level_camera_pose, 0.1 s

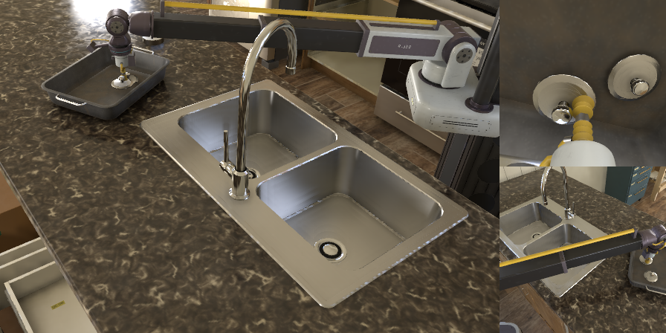R -363 843 1488, 0 100 0, -14 0 99, 0. Camera 1056, 3 62 78, 100 -5 0
R409711622500600500486500599000

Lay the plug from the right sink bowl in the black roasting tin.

R410717622500600500486500599000
